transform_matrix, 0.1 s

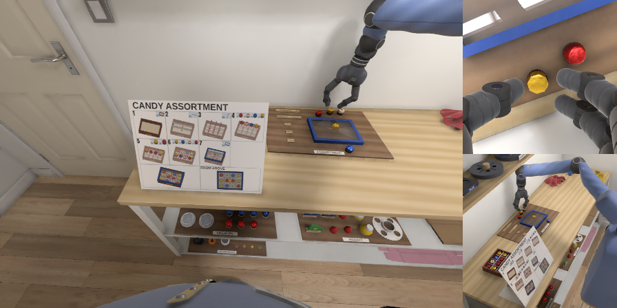R 940 -402 78, 2 8 -100, 37 93 8, 32, tips 0 -28 177, 15 27 178, -15 27 178. Base. Camera 135 3 554, 66 8 -75, 11 -99 -1
matrix: -0.931 0.365 0.019 0.940 0.366 0.927 0.080 -0.402 0.011 0.082 -0.997 0.078; gripper: 0.032; thumb: 0.000 -0.028 0.177; index: 0.015 0.027 0.178; middle: -0.015 0.027 0.178
base: 0.000 0.000 0.000

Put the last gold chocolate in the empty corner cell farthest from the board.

matrix: -0.916 0.400 0.031 0.942 0.401 0.913 0.072 -0.407 0.001 0.079 -0.997 0.069; middle: -0.015 0.026 0.178
